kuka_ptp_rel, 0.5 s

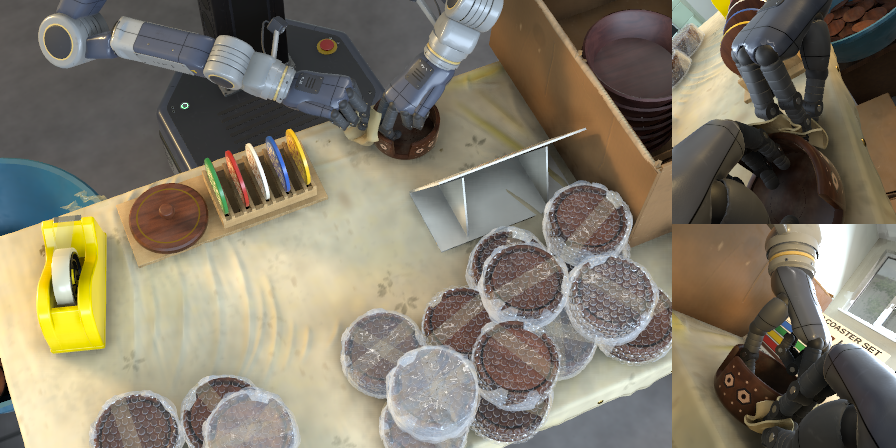R joints 71 35 -101 108 52 -25 -15, 481 -24 28, 40 46 -79, 58 54 61, 0, tips 17 35 124, 23 46 124, 6 43 123, -10 43 55, -22 42 50. L joints 3 41 -17 81 46 -99 -51, 510 36 23, 0 0 -100, -20 98 0, 36, tips 9 -28 120, 21 -85 125, 3 -73 124, -10 -37 59, -21 -37 54. Torso joints 424. Camera 1364 -508 1408, -46 22 -86, 46 89 -2

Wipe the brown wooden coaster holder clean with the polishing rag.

R: PTP_REL {A1 -3.50, A2 9.20, A3 -1.88, A4 -2.70, A5 13.30, A6 6.85, A7 -5.10}
L: PTP_REL {A1 -2.96, A2 15.71, A3 -5.67, A4 -27.02, A5 11.93, A6 -13.15, A7 -38.85}
L: GRIP(52.5)
L: SET_thumb({thumb_x 10.4, thumb_y 4.9, thumb_z 5.8})
L: SET_index({index_x -2.7, index_y -1.2, index_z 0.8})
L: SET_middle({middle_x 2.1, middle_y 1.5, middle_z 2.6})
